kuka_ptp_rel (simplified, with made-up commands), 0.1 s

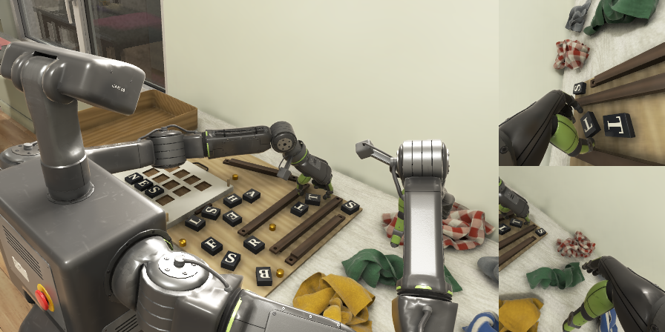R joints 78 70 -44 103 -105 92 -154, 481 -387 218, 0 0 -100, 100 0 0, 96, tips 15 -12 123, 21 106 124, 4 106 125, -13 107 122, -28 104 102. L joints 79 -3 -69 43 63 -56 -21, 672 -69 38, 25 16 -95, -52 86 1, 35, tips 15 -12 124, 15 -80 125, 7 -43 74, -9 -40 65, -22 -39 59. Torso joints 300. Base. Camera -211 -552 724, 66 54 -52, 66 -75 5

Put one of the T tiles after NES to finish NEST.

L: PTP_REL {A1 0.12, A2 0.15, A3 -0.97, A4 0.08, A5 0.67, A6 0.51, A7 0.26}
L: GRIP(30.0)
L: SET_thumb({thumb_x 0.0, thumb_y -0.9, thumb_z 0.0})
